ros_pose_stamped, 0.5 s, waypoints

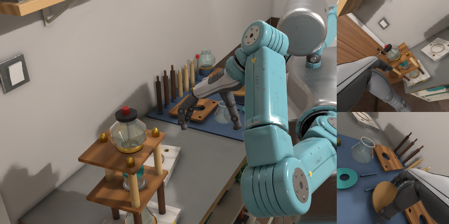R 283 -580 63, 0 0 -100, 99 17 0, 84, tips 15 -6 125, 24 94 126, 7 93 125. L 341 269 401, 0 0 -100, -100 0 0, 96, tips 15 12 123, 21 -106 124, 4 -106 125. Base. Camera 280 1045 878, 17 -85 -50, -98 -17 -6
right_pose: {position: {x: 0.2825, y: -0.5797, z: 0.0629}, orientation: {x: 0.646, y: 0.763, z: 0.002, w: 0.000}}
right_gripper: {position: 0.0842}
right_thumb: {thumb_x: 0.0154, thumb_y: -0.0059, thumb_z: 0.1249}
right_index: {index_x: 0.0241, index_y: 0.0937, index_z: 0.1260}
right_middle: {middle_x: 0.0067, middle_y: 0.0929, middle_z: 0.1252}
left_pose: {position: {x: 0.3406, y: 0.2690, z: 0.4013}, orientation: {x: 0.708, y: -0.706, z: 0.000, w: 0.001}}
left_gripper: {position: 0.0960}
left_thumb: {thumb_x: 0.0152, thumb_y: 0.0120, thumb_z: 0.1231}
left_index: {index_x: 0.0212, index_y: -0.1057, index_z: 0.1242}
left_middle: {middle_x: 0.0041, middle_y: -0.1062, middle_z: 0.1253}
base: {forward: 0.0000, left: 0.0000, turn_left: 0.000}

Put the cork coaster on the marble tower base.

right_pose: {position: {x: 0.4260, y: -0.4481, z: 0.0763}, orientation: {x: 0.626, y: 0.780, z: 0.002, w: 0.002}}
right_gripper: {position: 0.0696}
right_thumb: {thumb_x: 0.0152, thumb_y: 0.0023, thumb_z: 0.1271}
right_index: {index_x: 0.0240, index_y: 0.0912, index_z: 0.1264}
right_middle: {middle_x: 0.0066, middle_y: 0.0871, middle_z: 0.1251}
left_pose: {position: {x: 0.3407, y: 0.2688, z: 0.4012}, orientation: {x: 0.708, y: -0.706, z: 0.000, w: 0.002}}
